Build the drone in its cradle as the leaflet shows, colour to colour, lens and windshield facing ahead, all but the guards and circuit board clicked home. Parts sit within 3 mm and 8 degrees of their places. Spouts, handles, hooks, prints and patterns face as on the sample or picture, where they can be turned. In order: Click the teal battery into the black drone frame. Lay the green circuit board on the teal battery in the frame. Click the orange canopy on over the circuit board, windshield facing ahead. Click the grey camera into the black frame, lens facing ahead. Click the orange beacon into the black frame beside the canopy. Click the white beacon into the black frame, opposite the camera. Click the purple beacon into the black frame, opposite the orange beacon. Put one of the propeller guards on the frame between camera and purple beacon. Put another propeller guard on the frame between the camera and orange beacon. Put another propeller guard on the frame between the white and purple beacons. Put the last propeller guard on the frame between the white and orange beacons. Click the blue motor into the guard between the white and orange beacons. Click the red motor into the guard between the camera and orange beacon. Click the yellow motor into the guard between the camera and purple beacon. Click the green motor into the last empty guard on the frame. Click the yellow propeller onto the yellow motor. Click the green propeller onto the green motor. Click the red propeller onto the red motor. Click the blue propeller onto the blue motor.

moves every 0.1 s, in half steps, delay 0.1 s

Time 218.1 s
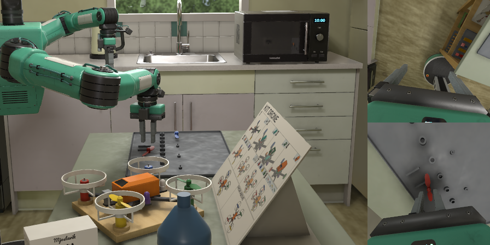C514 R469630694500600500596500473024e443568604 L422587821500600501525501403110e360543890

hold
hold
R499500498
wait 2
R499498498
hold
R499500498500502500500
R497508499500504500500
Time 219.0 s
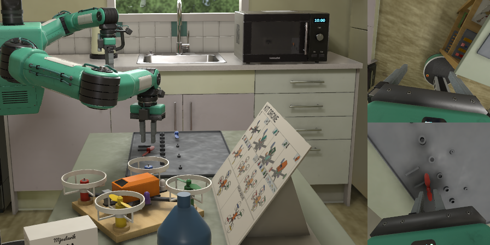C514 R469631693500600500596500473024e443568604 L422587821500600501525501403110e360543890

R497518499500506500500
R497528499
R497532499500502500500
R497526499
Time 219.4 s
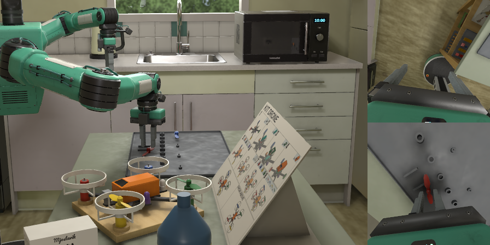C514 R469634693500600500595500470024e443569604 L422587821500600501525501403110e360543890

R499516498
R499508498
hold
hold
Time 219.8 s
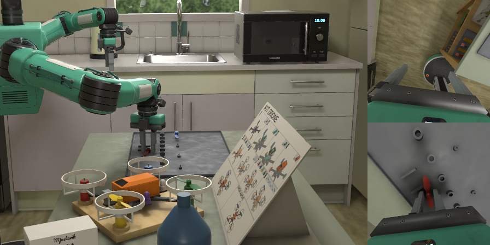C514 R469639693500600500595500469024e443571604 L422587821500600501525501403110e360543890

R498498501500500500475
hold
hold
hold
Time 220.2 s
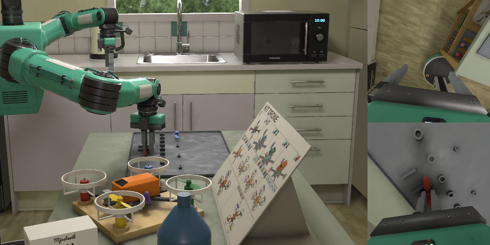C514 R469639693500600500595500469011e443571605 L422587821500600501525501403110e360543890

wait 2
R499488498
R499478498
R497468499
R496458498
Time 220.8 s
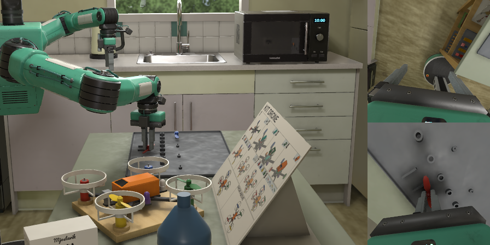C514 R469636693500600500595500469011e442570604 L422587821500600501525501403110e360543890

R494440483500494500500e490470488
R488428463500486500500 Le504502500
R481434436500482500500
R475448416500480500500
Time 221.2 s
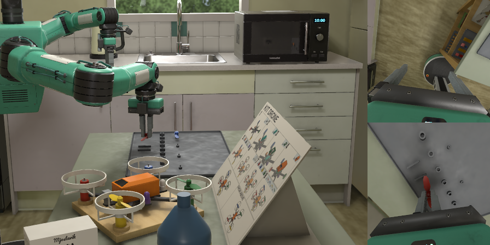C514 R467623688500600500597500476011e439565600 L422587821500600501525501403110e361543890

R474454407500480500500
R472462404499480503500
R471468402498478501500
R471474402500478500500
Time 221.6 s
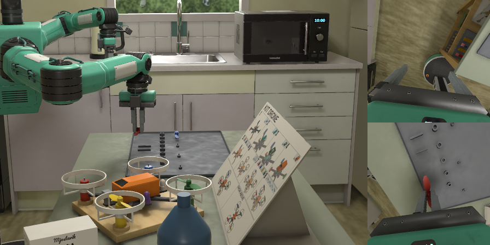C514 R462614667500600500600500491011e421561586 L422587821500600501525501403110e361544890

R470480401500480500500
R469484399498480501500
R471488398498478501500
R472492400500478500500
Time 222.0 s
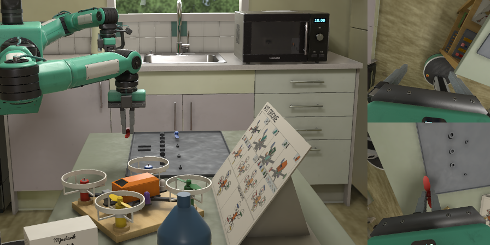C514 R456610646500600500600500507011e398558576 L422587821500600501525501403110e361544890

R470496401500480500500e398496482
R469496399500480500500e404500490
R471496398500478500500e410500496
R471496398498478501500e419500499
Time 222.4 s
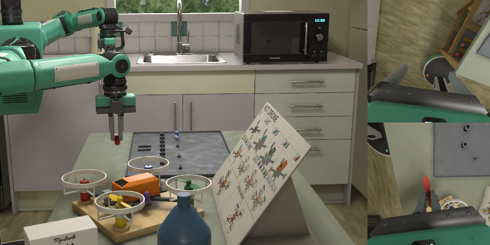C514 R450609623500600501597500522011e375557572 L422586821500600501525501403110e361544890

R469496399497480499500
R470494401499480498500
R469494399500478500500
R469494399500478500500e444498509
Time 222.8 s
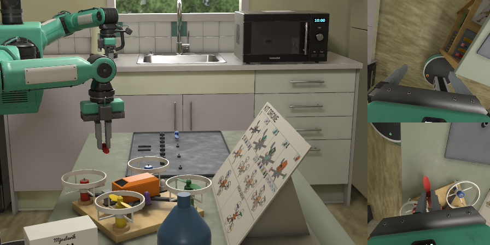C514 R444609601500600501593500538011e357556572 L422587821500600501525501403110e361544890

R470496401498478501500e453502508
R472500404498480501500e462502508
R476512418497482499500e471500507
R479526437499484498500e480498506
